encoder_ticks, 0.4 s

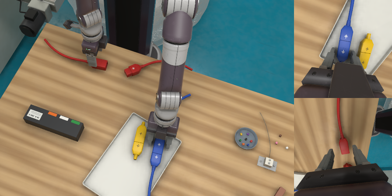R joints -29 52 21 108 -14 -1 -45, 345 -33 71, 1 1 -100, -100 5 -1, 59. L joints 6 81 4 64 5 16 -14, 607 246 28, 27 0 -96, -5 -100 -2, 50. Torso joints 851. Camera 1017 211 1163, -44 -3 -90, -17 98 5
1724,2638,2283,3275,1893,2033,1534,59,2122,2971,2090,2774,2110,2227,1884,50,851

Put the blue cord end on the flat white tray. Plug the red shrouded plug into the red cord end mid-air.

1724,2639,2282,3276,1892,2033,1534,59,2108,2828,2136,2927,2085,2175,1882,50,851
